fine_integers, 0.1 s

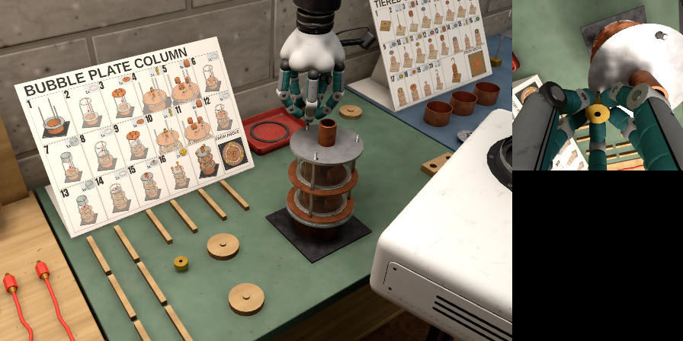R 460 -112 238, 0 0 -100, -3 100 0, 21, tips 0 -18 147, 17 -6 146, 11 15 147, -11 15 146, -17 -5 147. Base. Camera 38 544 679, 51 -62 -60, -77 -64 0
46011,-11155,23772,-462,31383,-42,2061,0,-1837,14664,1742,-551,14645,1102,1491,14672,-1063,1453,14643,-1727,-541,14702,0,0,0

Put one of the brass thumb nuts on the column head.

46026,-11066,23297,-449,31386,-39,574,0,-1139,14324,789,-257,14117,510,769,14232,-498,707,14154,-643,-312,14187,-2,0,1
